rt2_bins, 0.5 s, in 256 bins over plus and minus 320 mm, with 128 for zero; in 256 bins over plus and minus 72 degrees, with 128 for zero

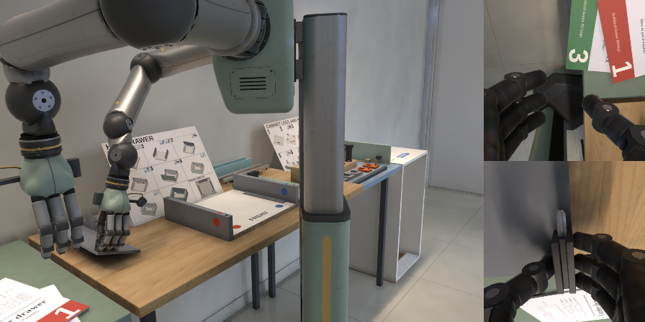R 454 89 66, 20 27 -94, -81 58 -1, 12, tips 0 -15 144, 23 15 146, 0 15 146, -23 15 146. L 362 442 240, 0 0 -100, 72 -70 0, 34, tips 0 27 145, 23 -25 147, 0 -25 147, -23 -25 146. Base. Camera -27 1035 521, 11 -96 -24, -99 -11 -4

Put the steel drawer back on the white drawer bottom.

0 122 121 137 153 111 126 254 128 128 128 128 128 128 128 128 128 128 128 128 128 128 128 128 128 128 186 128 128 128 128 128 128 128 128 128 128 128 128 128 128 128
